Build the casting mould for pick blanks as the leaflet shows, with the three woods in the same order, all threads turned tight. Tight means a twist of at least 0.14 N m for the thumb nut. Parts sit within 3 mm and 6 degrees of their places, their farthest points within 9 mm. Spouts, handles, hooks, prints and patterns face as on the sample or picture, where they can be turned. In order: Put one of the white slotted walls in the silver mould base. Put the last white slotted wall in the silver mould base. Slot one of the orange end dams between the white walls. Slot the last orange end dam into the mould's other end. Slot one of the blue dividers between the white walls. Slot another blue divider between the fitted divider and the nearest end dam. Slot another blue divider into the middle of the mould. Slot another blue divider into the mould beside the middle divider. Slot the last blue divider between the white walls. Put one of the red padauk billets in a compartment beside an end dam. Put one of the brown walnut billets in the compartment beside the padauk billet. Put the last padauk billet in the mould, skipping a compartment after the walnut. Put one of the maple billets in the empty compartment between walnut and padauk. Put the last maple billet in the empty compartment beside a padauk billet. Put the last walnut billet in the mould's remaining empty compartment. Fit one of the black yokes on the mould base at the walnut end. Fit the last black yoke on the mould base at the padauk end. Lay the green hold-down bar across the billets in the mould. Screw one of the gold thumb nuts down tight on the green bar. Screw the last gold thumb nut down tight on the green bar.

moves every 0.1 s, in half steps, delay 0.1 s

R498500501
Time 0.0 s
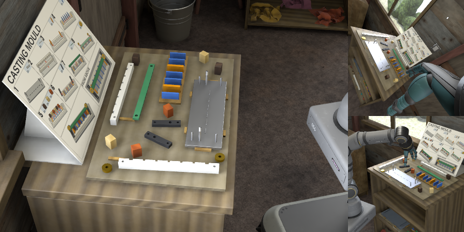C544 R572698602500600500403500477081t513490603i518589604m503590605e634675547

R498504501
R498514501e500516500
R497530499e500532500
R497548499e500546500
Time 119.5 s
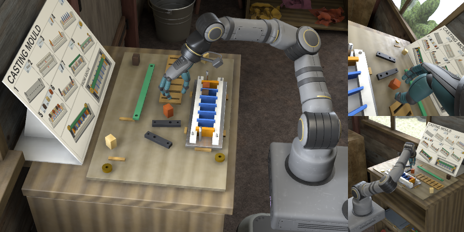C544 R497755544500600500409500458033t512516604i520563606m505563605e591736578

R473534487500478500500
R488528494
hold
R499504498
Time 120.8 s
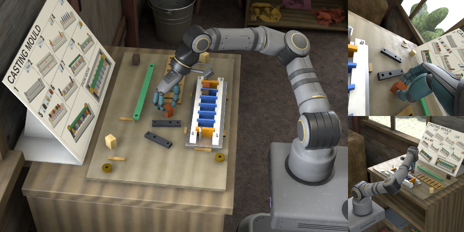C544 R492765541500600500415500447019t513523604i520554606m505555605e584741579

Rt500503499i500497499m500498499
Rt501510497i499495498m500497498
Rt501517495i499492497m500495497
R498496501t502517495m500494497
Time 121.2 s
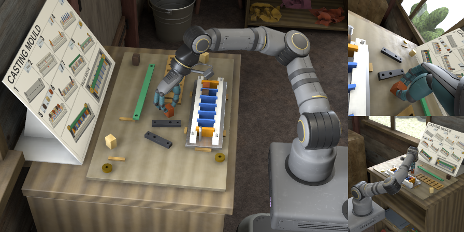C544 R492765541500600500415500447017t513522604i520552605m505553605e584741579

R498492501i499492497m500493497
R500476500500502500500e495494496
R504458499501504502500e498486494
R518440497501514502500t502516495e515472489
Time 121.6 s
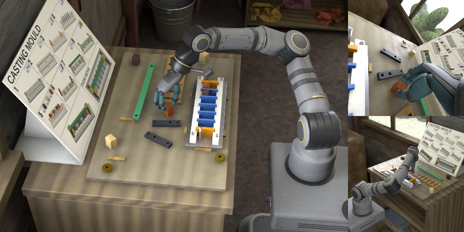C544 R492764542500600500415500447015t513524604i520551605m506552605e584741579

R534432495500526500500e534460485
R548442495500534500500e551458485
R552460494500538500500e561462485
R554480493500540500500e567468486
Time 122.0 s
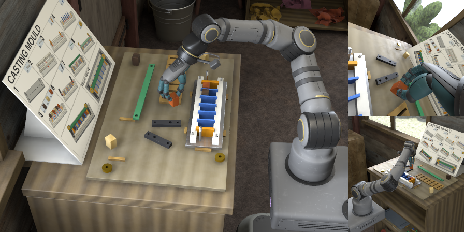C544 R497753541500600500409500459015t513524604i520551605m506552605e589735577

R554492493500542500500
R554498493499542498500
R554500493499540498500
R554500493499540498500
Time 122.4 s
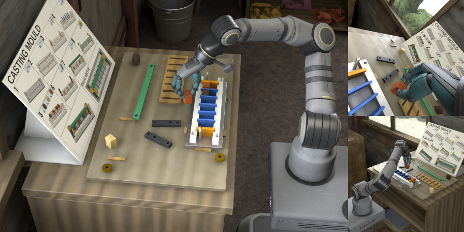C544 R507750540499600500401499484015t513524604i520551605m506552605e601730574

R550504493502538499500
R539512496502530499500
R526520498500520500500
R513518498
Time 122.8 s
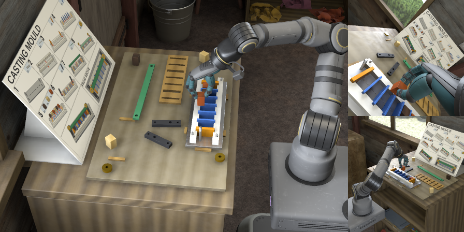C544 R516751538500600501400500507015t513524604i520551605m506552605e611726570

R504510499499504498500
hold
hold
hold
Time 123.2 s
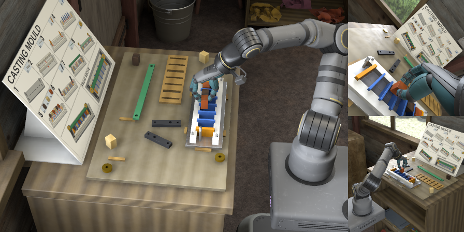C544 R518753538500600500401500511015t513524604i520551605m506552605e613726570

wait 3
R498502501501504502500
R497508500500510503500t503516495
R497516500
R497522500
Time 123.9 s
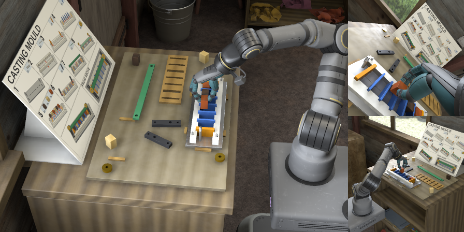C544 R518754538500600500401500514015t513524604i520551605m506552605e613726569

R497530502
R497534502
R496534501
R497528500
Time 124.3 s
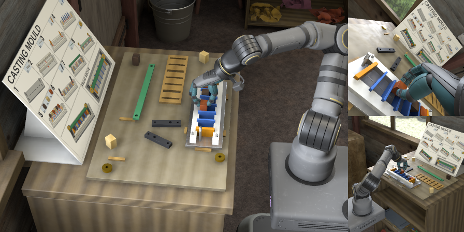C544 R517759538499600500401499516015t514524604i520552605m506552605e614726569

hold
hold
R498502501
hold
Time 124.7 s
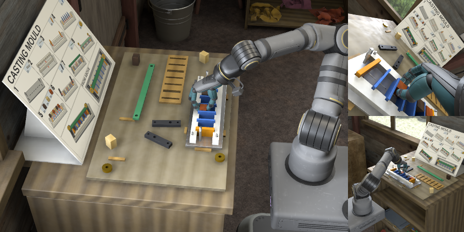C544 R517762538499600500401499515015t514524604i520551605m506552605e615727569

hold
R498500501t501508498i499496499m499497499
Rt499500500i499500500m500499500
Rt500499500i500501500m500501500
R498496501t500499500i500502500m500502500
R497476500t500498500i500502500m500503500
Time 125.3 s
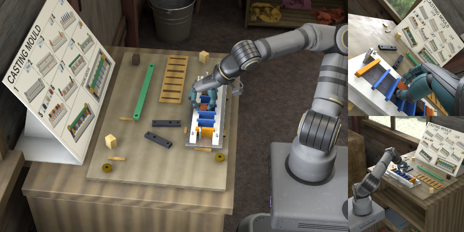C544 R517762538499600500401499516018t513522604i520553605m506553605e615727569

R489456495500496500500t500498500i500503500m500503500
R457454482500484500500t500493500i500508500m500508500
R421466466500470500500t500495500i500508500
R394482454502460499500
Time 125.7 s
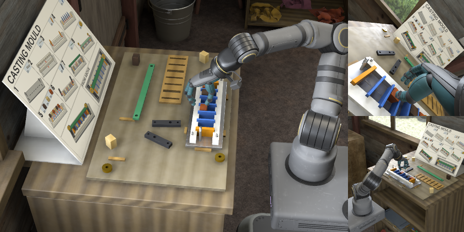C544 R513756537499600500401499510028t513518604i520558605m506559605e611725569

R383492449501454502500
R382498447501454502500
R381500449501454502500e370520488
R382500450500454500500
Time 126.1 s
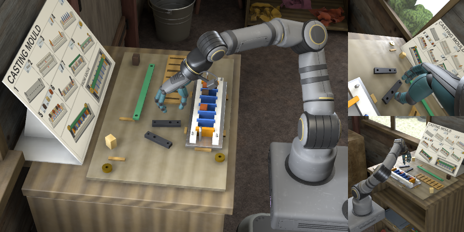C544 R493754528500600500401500483034t513516604i520562605m506563605e591723567

R381502449500454500500
R381502449500454500500
R382502447501454502500
R391506453500456503500
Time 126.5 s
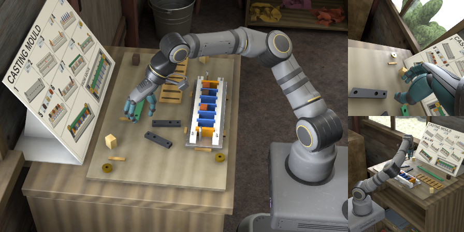C544 R472754519501600500410501456034t513516604i520562605m506563605e567729562

R401508456500460503500
R420518465500468500500
R446532473500478500500
R471538487
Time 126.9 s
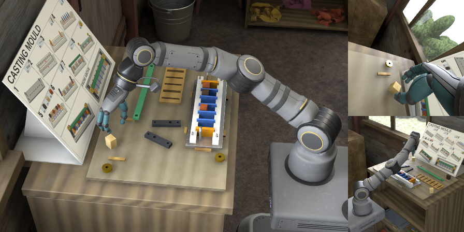C544 R455755511500600500423500436034t513516604i520562605m506563605e546738545

R488526497501496502500
hold
hold
hold
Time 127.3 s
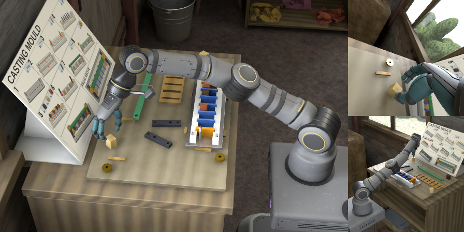C544 R453760510500600500425500434034t513516604i520562605m506563605e543741540

hold
hold
hold
R501498502
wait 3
R502514499t500505500i500495500m499495500
R502528499499498498500
R501532502t500505500i500495500m500495500
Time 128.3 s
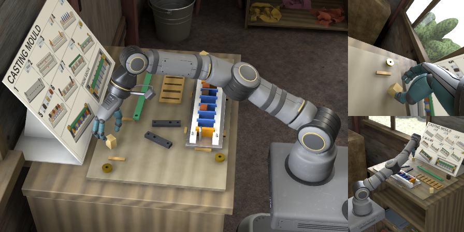C544 R453761510500600500425500434029t513518604i520560605m505560605e543741541

R501522502t500504500i500495500m500495500
R501512502t500504500i500495500m500495500
Ri500495500m500495500
Rt499504500i500494500m500495500
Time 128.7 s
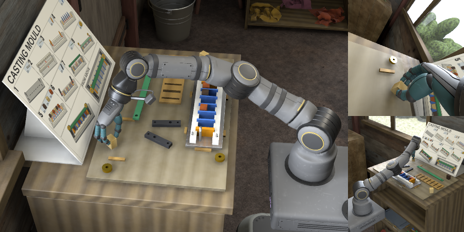C544 R453765510500600500426500433019t513523604i520554605m505554605e543742544

Rt500502499i500498499m500499499
Rt500509497i499497498m500497498
R500498500t502515495i498495497m500495497
R500496500t502516495i498493498m500493497
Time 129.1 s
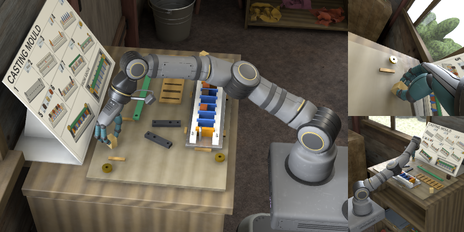C544 R453765510500600500426500433016t513524604i520553605m505553605e543742544

R500490500
R501474502t501514496i499492498
R506454505500502500500
R525434514500510500500e519476509
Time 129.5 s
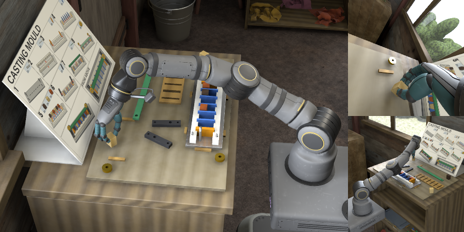C544 R453762510500600500426500433015t513525604i520553605m506553605e543742543

R547424527500518500500
R575438545500528500500
R593464553500534500500
R605488559500538500500e622452602
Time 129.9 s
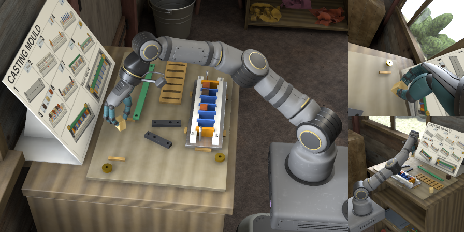C544 R460751514500600500420500440015t513525604i520553605m506553605e549736549

R608498560500538500500e627458583
R608500560499538498500e629464562
R608500560499540498500e628468543
R608500560499540498500e627476531
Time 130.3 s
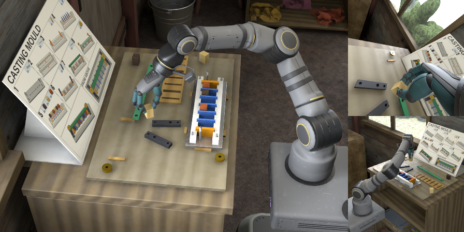C544 R481750526499600500407499464015t513525604i520553605m506553605e572727565

R608500560499540498500
R608498560499538498500
R605498559499538498500
R605498559500538497500
